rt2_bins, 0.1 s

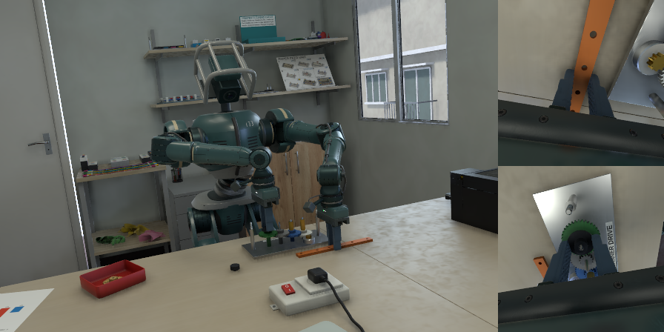R 504 -38 827, -1 0 -100, -100 -1 1, 31. L 608 130 763, 0 0 -100, -100 0 0, 21. Base. Camera 1726 -459 1233, -94 29 -17, 31 94 -10

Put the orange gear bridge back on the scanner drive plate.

0 129 127 137 128 128 142 183 127 127 136 128 128 128 232 128 128 128
